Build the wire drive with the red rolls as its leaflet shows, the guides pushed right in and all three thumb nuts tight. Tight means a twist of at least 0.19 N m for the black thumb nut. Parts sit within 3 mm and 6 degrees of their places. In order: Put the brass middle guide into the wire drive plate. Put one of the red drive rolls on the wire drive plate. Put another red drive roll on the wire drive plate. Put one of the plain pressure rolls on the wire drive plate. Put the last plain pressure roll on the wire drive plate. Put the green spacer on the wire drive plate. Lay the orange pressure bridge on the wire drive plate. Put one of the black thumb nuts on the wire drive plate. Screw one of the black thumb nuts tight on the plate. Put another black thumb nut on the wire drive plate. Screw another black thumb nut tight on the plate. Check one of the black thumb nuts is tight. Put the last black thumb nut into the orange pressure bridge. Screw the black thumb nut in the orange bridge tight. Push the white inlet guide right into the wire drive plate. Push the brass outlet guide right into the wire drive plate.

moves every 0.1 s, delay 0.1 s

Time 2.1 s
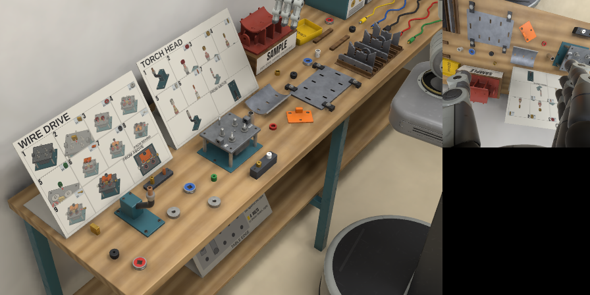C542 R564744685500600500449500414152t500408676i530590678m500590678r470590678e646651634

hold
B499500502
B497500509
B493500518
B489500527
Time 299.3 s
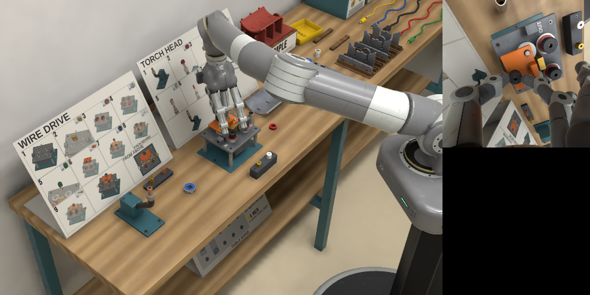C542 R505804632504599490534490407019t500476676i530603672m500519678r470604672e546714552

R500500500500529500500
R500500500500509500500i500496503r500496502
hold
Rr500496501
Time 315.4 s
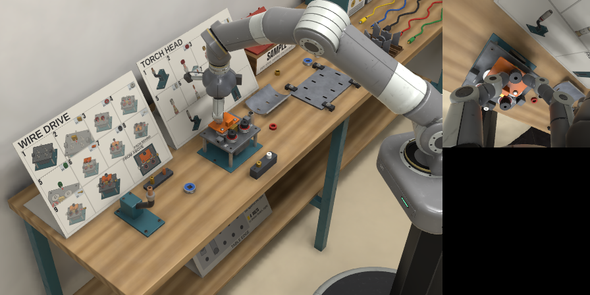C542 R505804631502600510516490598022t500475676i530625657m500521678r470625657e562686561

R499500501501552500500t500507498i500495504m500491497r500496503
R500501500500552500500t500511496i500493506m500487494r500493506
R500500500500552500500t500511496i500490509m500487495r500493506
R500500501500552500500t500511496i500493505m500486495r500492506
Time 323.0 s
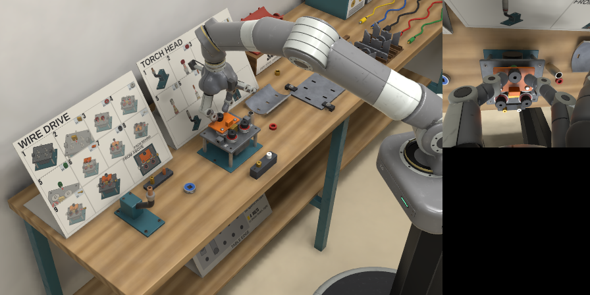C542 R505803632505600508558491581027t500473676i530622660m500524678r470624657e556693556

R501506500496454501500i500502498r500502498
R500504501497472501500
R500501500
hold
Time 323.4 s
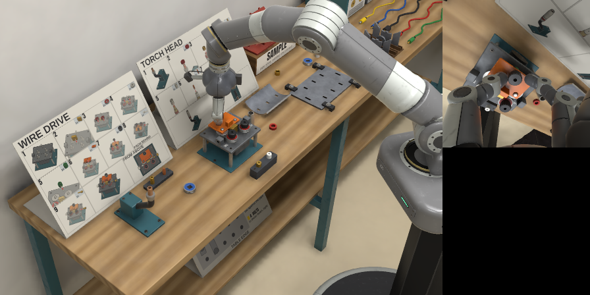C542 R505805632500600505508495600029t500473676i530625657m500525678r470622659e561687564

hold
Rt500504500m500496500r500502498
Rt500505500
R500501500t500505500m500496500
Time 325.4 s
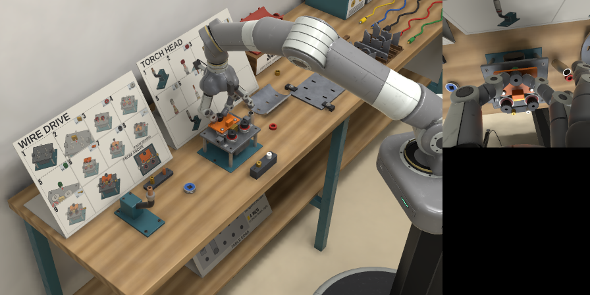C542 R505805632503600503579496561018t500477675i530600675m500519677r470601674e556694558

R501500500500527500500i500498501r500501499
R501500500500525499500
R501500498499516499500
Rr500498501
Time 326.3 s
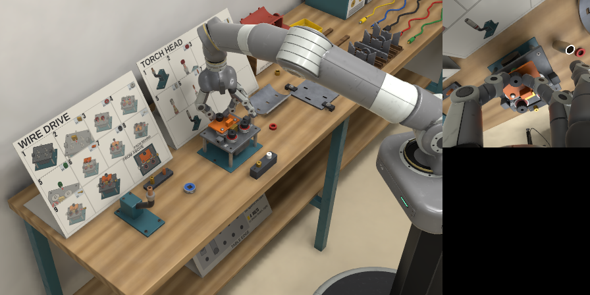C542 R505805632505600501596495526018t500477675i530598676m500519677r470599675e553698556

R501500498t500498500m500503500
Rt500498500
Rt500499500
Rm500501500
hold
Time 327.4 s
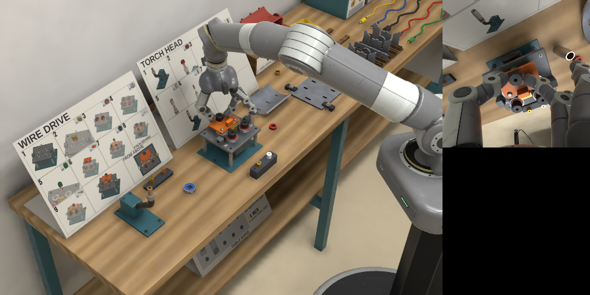C542 R505805632504600502591495542025t500474676i530598676m500523678r470601674e554697556

R500500500500488500500
hold
hold
Rt500499500i500527481m500497500r500524483
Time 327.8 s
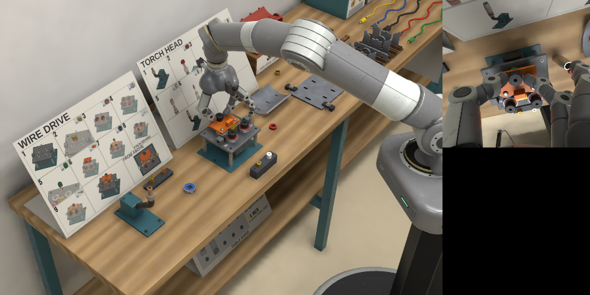C542 R505805632504600503583495555025t500474676i530598676m500523678r470601674e555695557

Rm500496500
hold
Rm500501500
Rt500507498i500500501m500490496r500500499
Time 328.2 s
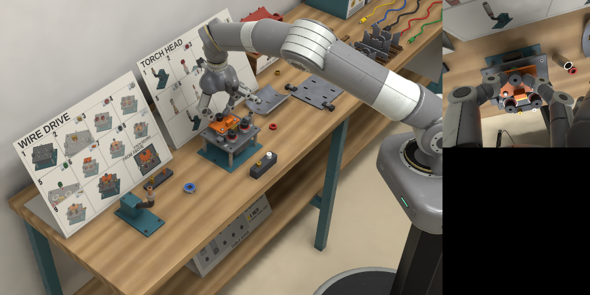C542 R505805632504600503584495555024t500473676i530623658m500520678r470624658e555695557

Rt500515495i500495504m500478491r500495504
Rt500521492i500493506m500470486r500493506
Rt500519493i500492506r500492506
Rt500519493i500492506m500471487r500492506
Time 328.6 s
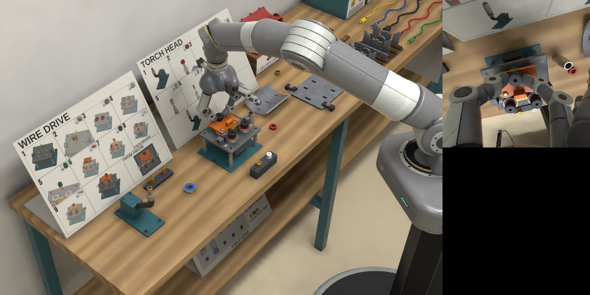C542 R505805632504600503584495555019t500476675i530619662m500518677r470619662e555695557

Ri500492506r500492506
Ri500492505r500492505
Ri500492505r500492505
R500500499500501500500i500492505r500492505
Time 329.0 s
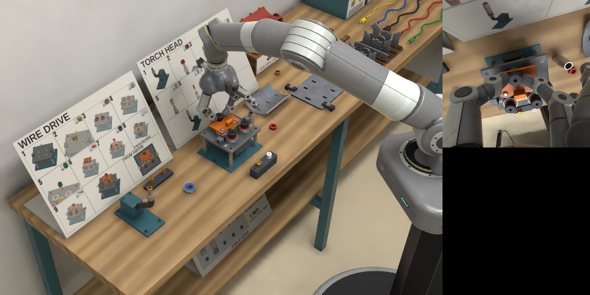C542 R505805632504600503584495555019t500476675i530609669m500518677r470609669e555695557

R500500499500506500500i500492505r500492505
R500500499500511500500i500492504r500492504
R500500499500514500500i500493503m500471486
R500500499500514500500
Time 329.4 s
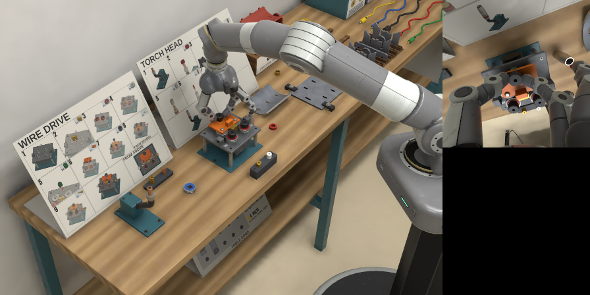C542 R505805632504600502589495545019t500476675i530599674m500519677r470599674e554696557

R500500499500514500500i500496502r500496501
R500500500500513500500
R500500501500508500500
hold
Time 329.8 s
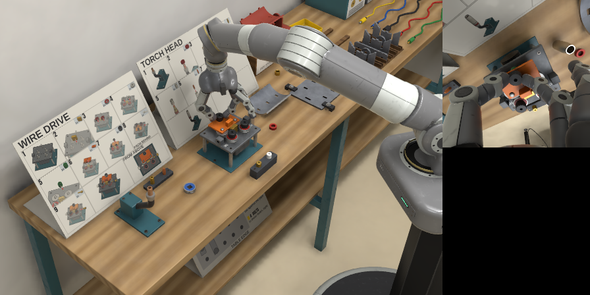C542 R505805632505600501596495527018t500477675i530595676m500518677r470594676e553698555

hold
Rt500514495m500477490
Rt500505499m500492498
Rt500499500m500501500
R500500500t500498500m500502500
Rt500498500
hold
Ri500504498m500502500r500504498
Rt500499500
hold
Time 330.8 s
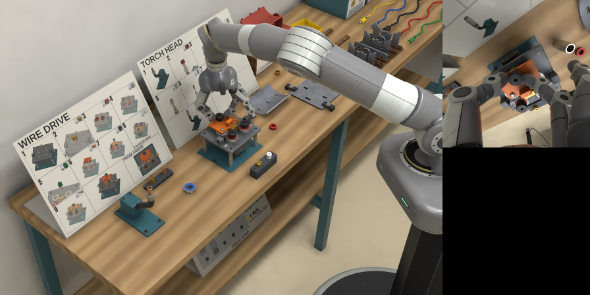C542 R505805632505600501596495526024t500474675i530595676m500521677r470595676e553698555

hold
Rt500499500
R500500500500498500500
R500500500500491500500
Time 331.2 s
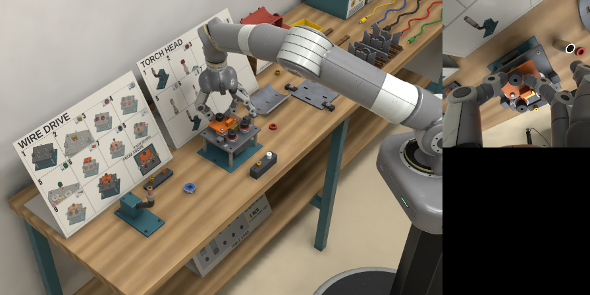C542 R505805632505600501596495526026t500474675i530598675m500523678r470598674e553698555

R500500500500484500500
R500500499500481500500
R500500500500481500500
R500500500500488500500
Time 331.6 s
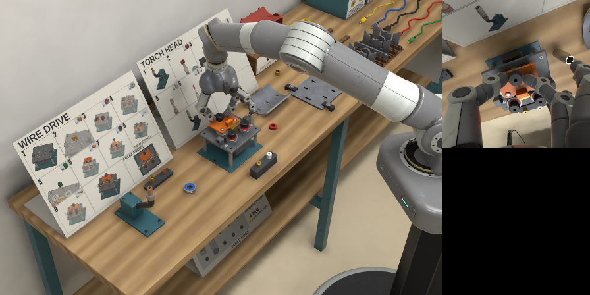C542 R505805632504600502587495549026t500473675i530598675m500523678r470598674e554696557

hold
Ri500505498r500505498
hold
Rt500502501i500526483m500497501r500526483
Rt500503501m500496501
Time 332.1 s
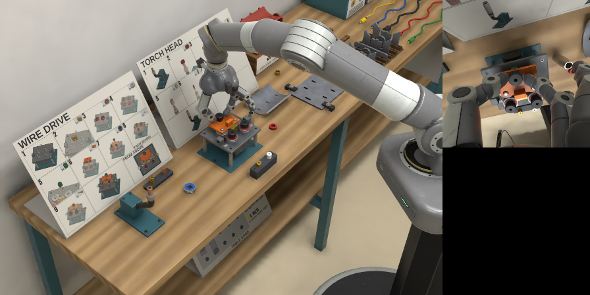C542 R505805632504600503584495555026t500473675i530602673m500523678r470601673e555695557

hold
Rt500505500m500499499
Rt500504499i500501499m500492497r500501499
Rt500511496i500495504m500480492r500494505
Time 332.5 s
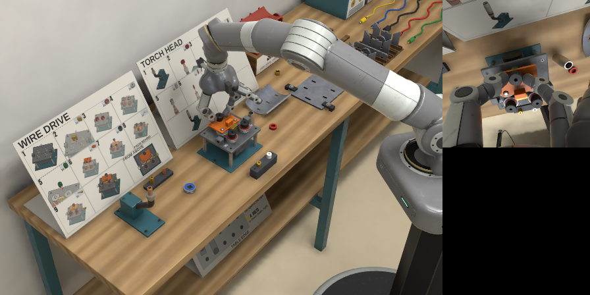C542 R505805632504600503584495554022t500475676i530624657m500521679r470624657e555695557

Rt500518492i500493506m500469486r500493506
Rt500520492i500492506m500468485r500492506
Rt500520492i500492506m500468485r500492506
Ri500492506r500492506
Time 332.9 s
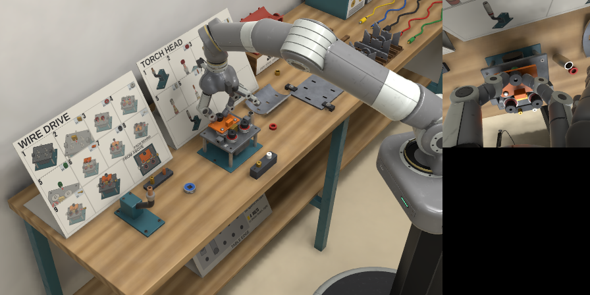C542 R505805632504600502584495555019t500477675i530617664m500519678r470616663e555695557

Ri500492505r500492505
Ri500492505r500492505
Ri500492505r500492505
Ri500492505r500492505
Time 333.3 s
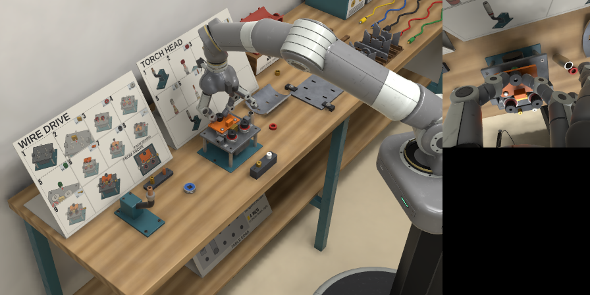C542 R505805632504600503584495555019t500477675i530607670m500519678r470607670e555695557

R500500500500501500500i500492505r500492505
R500500500500506500500i500494503r500493504
R500500500500511500500
R500500500500514500500
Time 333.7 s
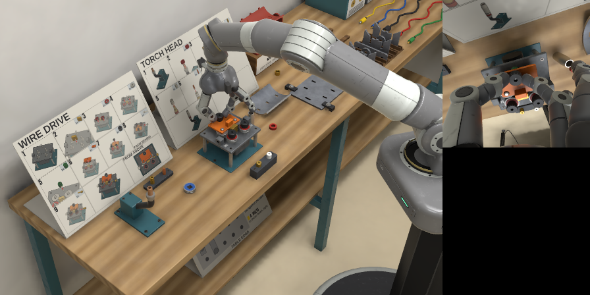C542 R505805632504600502587495550019t500477675i530598675m500519678r470598675e555695557

R500500500500514500500i500497501r500499500
R500500500500514500500
R500500501501513500500
R500500501501508500500t500520492r500498500
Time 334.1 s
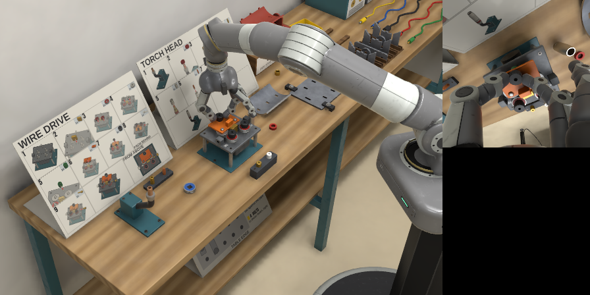C542 R505805631504600501595495530018t500477675i530595676m500518678r470596676e554697556

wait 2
Rt500515494m500476490
Rt500505498m500492497
Rt500499500m500501500r500501500
Rt500498500m500502500
Rt500497500m500503500
hold
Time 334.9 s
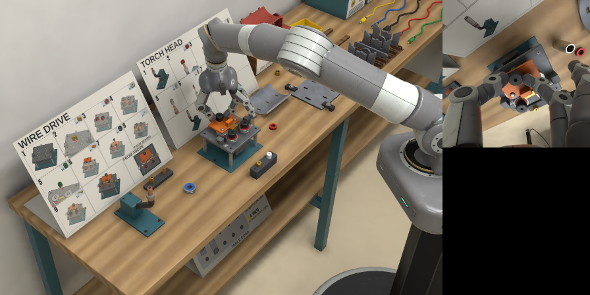C542 R505805632504600502596495526023t500474675i530595676m500521678r470595676e553698555

Rt500498500
Rt500498500
hold
Rt500498500
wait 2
R500500500500491500500
R500500500500482500500
R500500500500480500500i500502499m500501500r500502499
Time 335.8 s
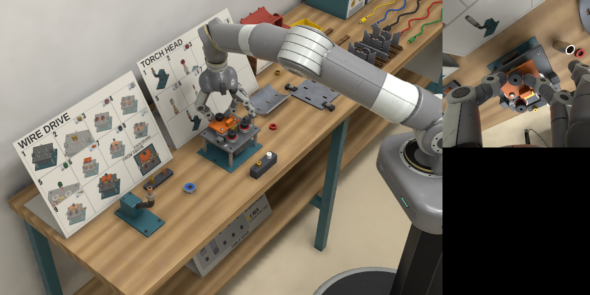C542 R505805632504600502595495531027t500472675i530595676m500522678r470595676e554697555

R500500500500482500500t500501500i500508496m500502500r500508496
R500500500500489500500
R500500500500496500500
Rt500501501i500511494m500501500r500510494
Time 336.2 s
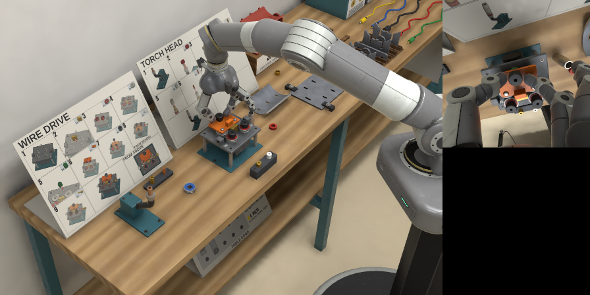C542 R505805632504600503584495554028t500472675i530601673m500524678r470601673e555695557

Ri500513492r500513492
Rt500503501i500520485m500496500r500521485
Rt500505500m500495500
Rt500505500i500510492m500495500
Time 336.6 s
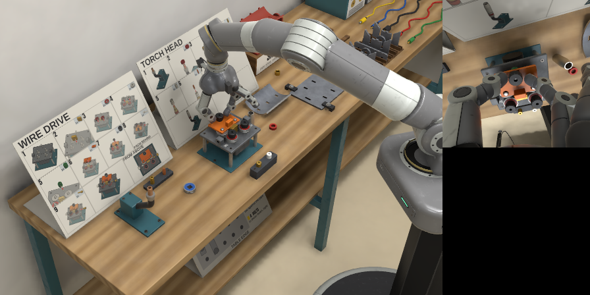C542 R505805632504600503584495555027t500473676i530615665m500524678r470615665e555695557

Rt500501500m500495500r500503497
Rt500507498i500499502m500489496r500498502
Rt500515494i500493506m500477490r500493506
Rt500522491m500469485r500493506
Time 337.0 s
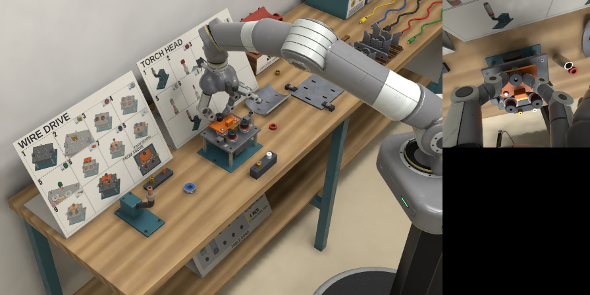C542 R505805632503600503584496555022t500475676i530625657m500520679r470624657e555695557

Ri500490508r500492506
Ri500493505r500492506
Ri500495503r500492506
Ri500498501r500492505
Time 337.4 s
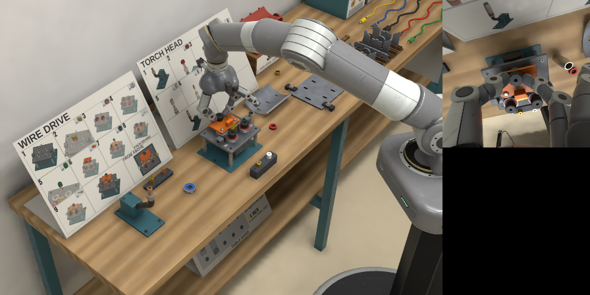C542 R505805632503600503584496555019t500477675i530611668m500519678r470615665e555695557

Ri500501499r500492505
R501500500500501500500r500492505
R501500500500506500500i500504497r500492505
R500500499500511500500r500492504
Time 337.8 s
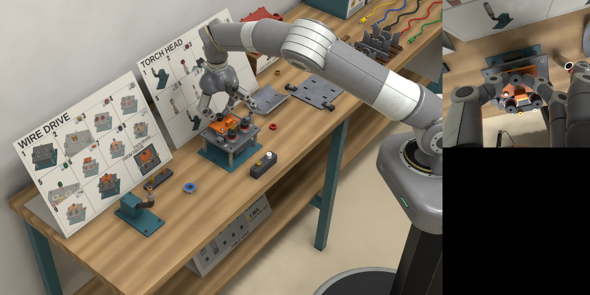C542 R505805632503600503584496554019t500477675i530603673m500519678r470606671e555695557

R500500499500514499500
R500500500500514499500
R500500500500514500500r500496501
R500500500500513500500
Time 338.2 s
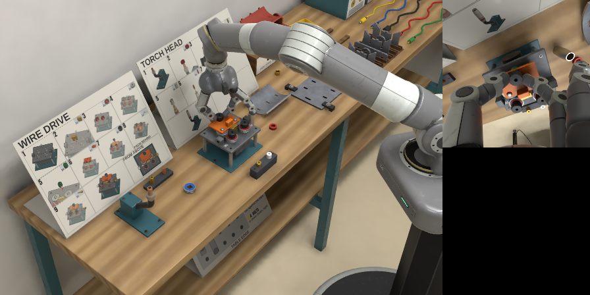C542 R505805632505600502592495538019t500477675i530602674m500519678r470598675e554697556

R500500501500508500500
hold
hold
Rt500515494i500505497m500476490
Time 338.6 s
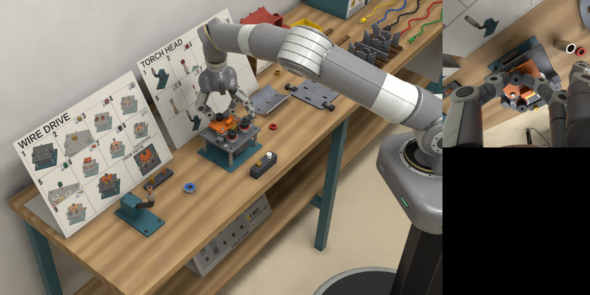C542 R505805632505600501596495526018t500478675i530602674m500519678r470594676e553698555

Rt500505498i500502499m500492497
Rt500499500i500501500m500501500
Rt500498500m500502500
Rt500497500m500503500
Ri500498501
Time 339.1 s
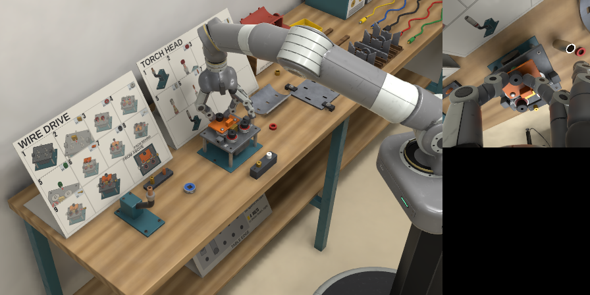C542 R505805632505600501596495526023t500475675i530602674m500521678r470594676e553698555

Rt500498500i500503498m500503500r500506498
Rt500498500i500503499m500502500
Ri500502499
Ri500501499r500501499
Ri500501499
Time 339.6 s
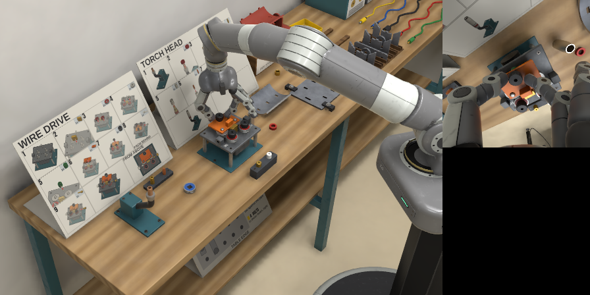C542 R505805632505600501596495526027t500473675i530605672m500524678r470600674e553698556

Rt500499500i500503498
hold
Rt500502501i500521485m500496500r500525483
Rt500503501i500523483m500495500
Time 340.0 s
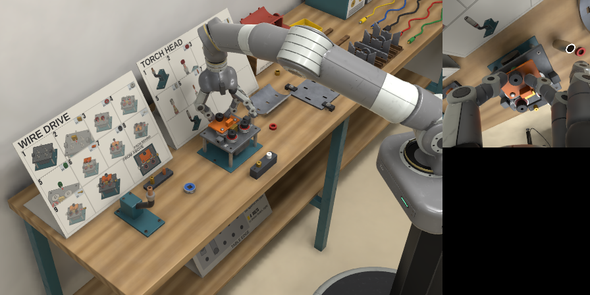C542 R505805632505600501596495526028t500473675i530603674m500524678r470600673e553698555

Rt500504500
Rt500505500m500495500
Rt500505500m500501500
Rt500507498i500501499m500489496r500499502
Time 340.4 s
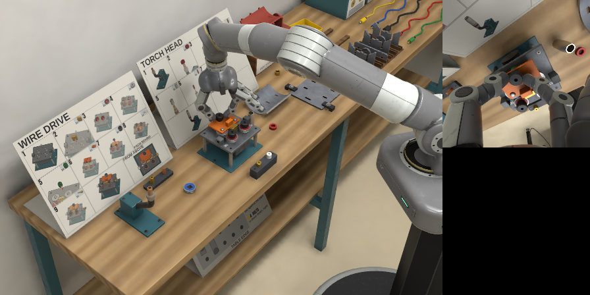C542 R505805632504600501596495526022t500476676i530623659m500521679r470624657e553698556

Rt500514494i500497503m500477490r500496504
Rt500520491i500493506m500467484r500493506
Ri500490508r500492506
Rt500520492i500491507r500492506
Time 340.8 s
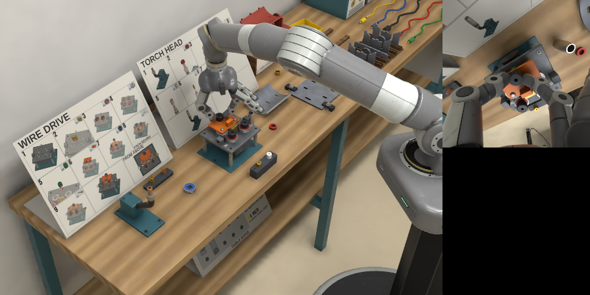C542 R505805632504600501596495526018t500478675i530619662m500519678r470619661e553698556

Ri500492506r500492506
Rr500492505
Ri500496502r500492505
Rr500492505
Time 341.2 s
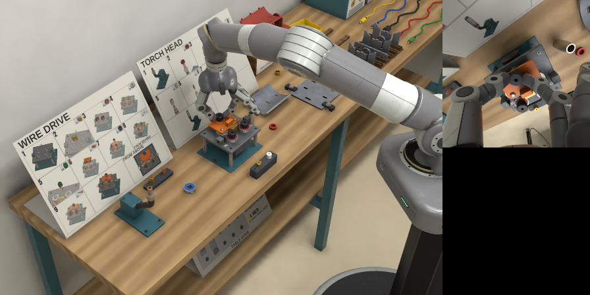C542 R505805632504600501596495526018t500478675i530610669m500519677r470609668e553698555

Ri500499501r500492505
R501500500500504500500i500494503r500492505
R501500500500508500500i500493504r500493504
R500500500500509500500i500496502
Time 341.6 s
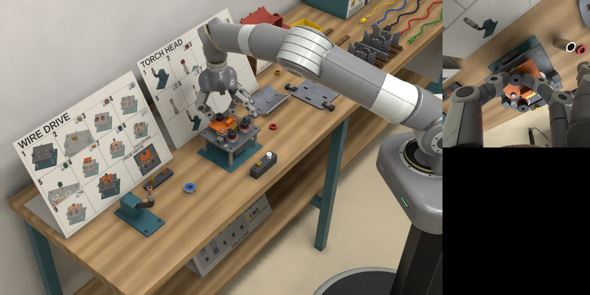C542 R505805632504600501597496522018t500478675i530605672m500519677r470600674e553698555

R500500500500509500500i500496502
R500500500500508500500
R500500500500507500500
Ri500496501r500499500
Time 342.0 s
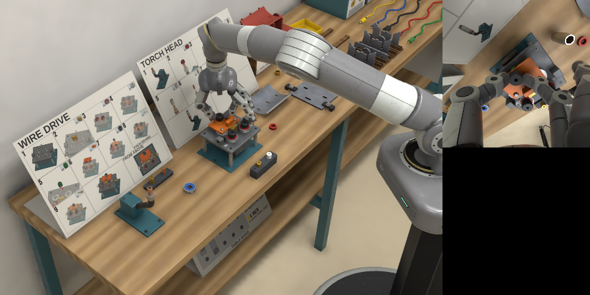C542 R505805632504600500599496510018t500478675i530600674m500519677r470597676e552699555

R501500500500502500500
Ri500497501m500469486r500499500
Ri500498501r500498501
Rt500515494m500476490r500499500
Rt500505498i500500499m500492497
Rt500499500i500501499m500501500r500501500
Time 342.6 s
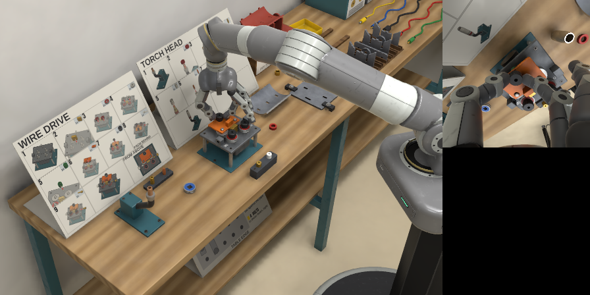C542 R505805632504600500600496508018t500478675i530595676m500519678r470595676e552700555

Rt500498500m500502500
R500500500t500497500m500503500r500501500
hold
hold
hold
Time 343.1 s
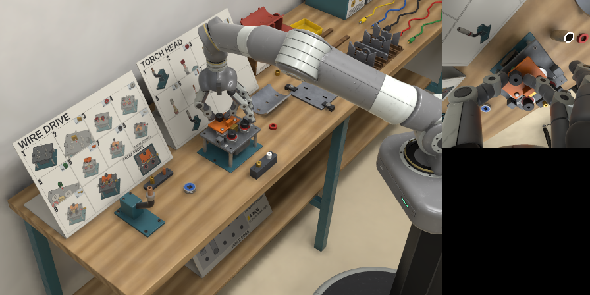C542 R505805632504600500600496507026t500474676i530596675m500523678r470596676e552700555

Ri500512494m500502500r500514492
Ri500521488r500517490
Ri500521488r500516490
Ri500514491r500516489
Ri500509493r500513490
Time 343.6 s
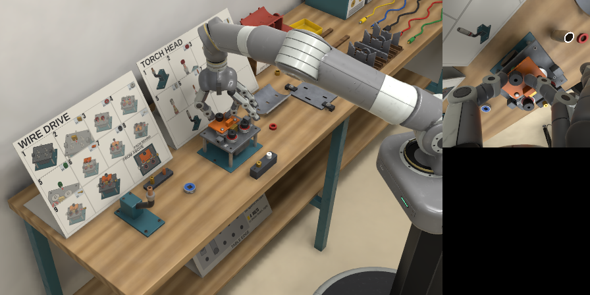C542 R505805632504600500600496507028t500473676i530614665m500524678r470611668e552700555

Ri500506495r500510492
R500498500t500503500i500504497m500495499r500502498
R501494500t500499500i500504496m500500501r500503497
R503485498499502500500t500503499i500501499m500496499r500501499
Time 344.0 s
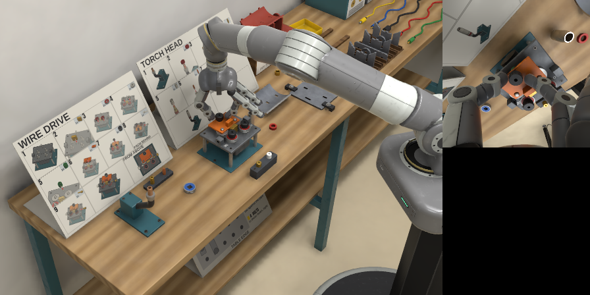C542 R505805632504600500600496507027t500474676i530623659m500524678r470623659e552700555

R508477496497506499500t500500501i500503497m500501500r500502498
R521475489490517500500
R535480481482527501500t500500501
R544489477478533503500i500504496e516478512
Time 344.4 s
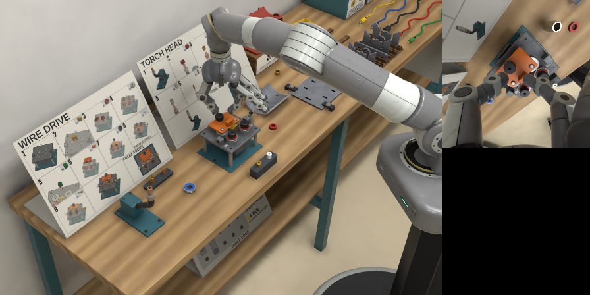C542 R510797629504600493600495495025t500474676i530622660m500522677r470624657e555694555

R548499475476536506500e517479513
R548511473476537509500
R547521475478536512500i500504496
R542530477482533513500
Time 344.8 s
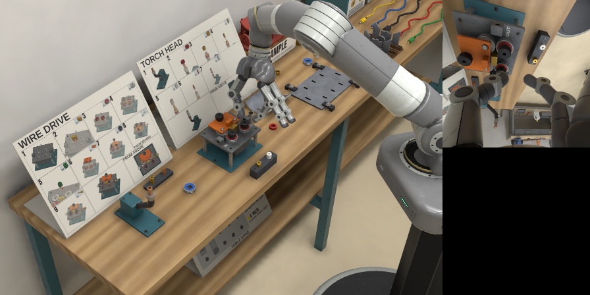C542 R529796617483591463584494446025t500475676i530622660m500523678r470625657e563684560

R535535480487528513500
R522534488492517508500
R510529495496507503500
R503517498499502501500
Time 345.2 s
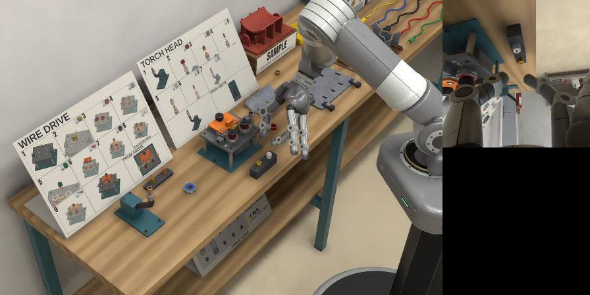C542 R543809609451577459557493418025t500475676i530622660m500523678r470625657e565685571

R501505499
hold
hold
hold
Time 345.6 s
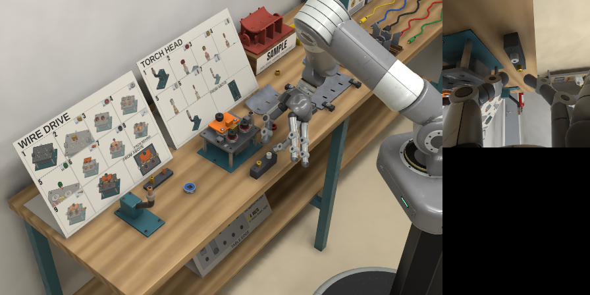C542 R544814609450576459556492417025t500475676i530622660m500523678r470625657e563688573

hold
R500508500
R500516500
R500518500
